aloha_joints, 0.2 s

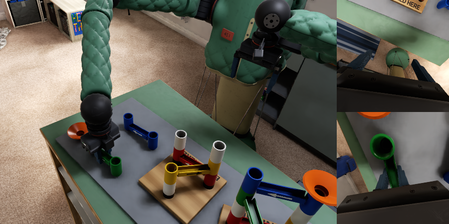R joints 108 17 -122 73 -65 70 143, 936 -42 35, 0 0 -100, -100 9 0, 23. L joints 113 59 -87 128 -67 100 -109, 555 238 277, 0 0 -100, 0 -100 0, 110. Torso joints 516. Camera 1280 435 742, -62 -43 -66, -61 79 6
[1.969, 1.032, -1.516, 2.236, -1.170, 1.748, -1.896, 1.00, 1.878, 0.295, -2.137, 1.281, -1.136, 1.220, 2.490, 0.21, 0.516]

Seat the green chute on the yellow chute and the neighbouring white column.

[1.969, 1.032, -1.516, 2.235, -1.170, 1.748, -1.896, 1.00, 1.878, 0.295, -2.137, 1.279, -1.134, 1.223, 2.489, 0.00, 0.516]
